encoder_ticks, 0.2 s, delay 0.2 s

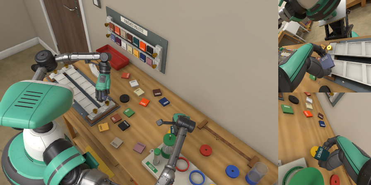R joints 127 70 -107 95 111 -60 -21, 572 -298 100, 0 -1 -100, 74 67 0, 41, tips 15 19 124, 24 75 125, 6 76 125, -10 42 56, -22 42 51. L joints 114 46 -92 95 135 -96 -90, 440 131 101, 1 0 -100, 80 60 0, 46, tips 15 -17 124, 23 -78 125, 7 -78 125, -10 -43 56, -22 -42 51. Torso joints 163. Base. Camera 21 -641 1042, 46 51 -73, 74 -68 -1
3498,2844,827,3130,3307,1368,1808,41,15,19,124,24,75,125,6,76,125,-10,42,56,-22,42,51,3348,2571,1002,3130,3584,953,1019,46,15,-17,124,23,-78,125,7,-78,125,-10,-43,56,-22,-42,51,163,0,0,2048

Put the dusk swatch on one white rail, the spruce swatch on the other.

3493,2840,831,3176,3317,1377,1796,27,17,43,118,23,64,123,6,65,122,-10,43,56,-21,42,51,3363,2689,1005,3268,3560,757,771,31,17,-40,119,22,-66,124,6,-67,122,-11,-43,56,-22,-42,51,160,0,0,2048
